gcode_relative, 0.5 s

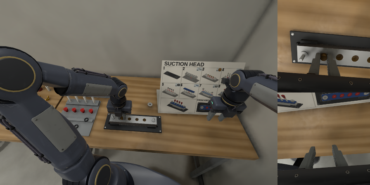R 438 -183 141, 0 0 -100, 29 -96 0, 40. L 343 237 48, 0 0 -100, 29 -96 0, 16. Base. Camera 46 28 632, 63 24 -74, 36 -93 0

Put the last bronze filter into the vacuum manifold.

T2 G91 G1 X0.3 Y-0.2 Z-1.4 A0.0 B0.0 C0.0 S30.6
